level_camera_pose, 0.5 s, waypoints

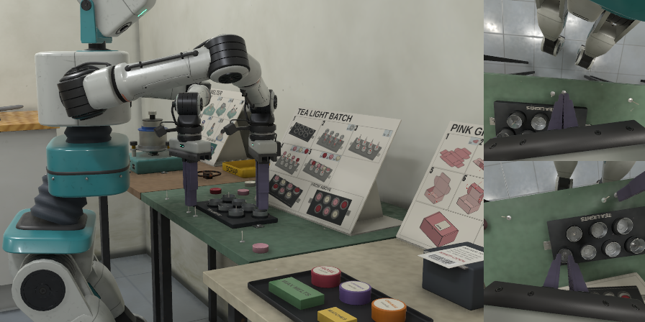R 50 397 1603, 0 100 -1, -17 1 99, 17. L -138 409 1684, 0 100 0, -64 0 77, 0. Base. Camera 1242, 0 18 98, 100 1 0
R512599651500600499483501599017 L465602671500600500436500577000 B500500500

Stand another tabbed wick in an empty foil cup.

R508594633500600500484500599017 L481594679500600500436500577000
